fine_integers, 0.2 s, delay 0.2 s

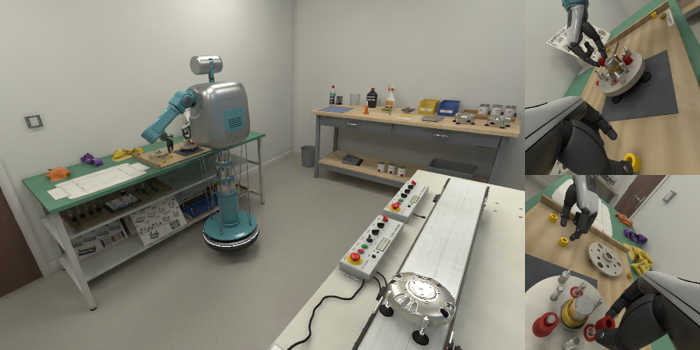R 465 -15 110, 0 0 -100, 50 87 0, 7, tips 15 31 125, 15 63 126, 6 44 67. L 376 210 74, 0 -1 -100, -64 77 -1, 21, tips 15 -22 124, 16 -72 125, 6 -44 74. Base. Camera -1534 1245 739, 62 -67 -41, -75 -66 -4
46508,-1450,11008,8072,30336,40,727,1489,3123,12480,1527,6332,12574,650,4369,6665,37573,21032,7387,10754,-29515,87,2125,1497,-2177,12446,1554,-7247,12538,647,-4357,7429,0,0,0

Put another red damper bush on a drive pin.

46491,-1454,9401,8074,30354,-87,0,1566,3895,12295,1626,5575,12381,638,4363,6723,37576,21030,7386,10755,-29514,86,2109,1509,-2157,12448,1549,-7229,12535,571,-4363,7369,0,2,0
